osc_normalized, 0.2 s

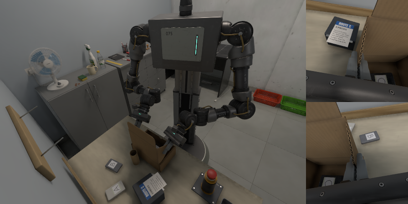R 429 -204 157, 82 -12 -57, -14 -99 1, 2. L 503 5 157, 70 -41 -58, -51 -86 -1, 2. Base. Camera 907 176 831, -71 -35 -62, -37 92 -10

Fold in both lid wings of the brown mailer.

[-0.016, 0.037, -0.027, -0.030, -0.065, -0.263, 0.99, -0.045, -0.028, -0.019, -0.050, -0.063, 0.251, 0.99, 0.000, 0.000, 0.000]
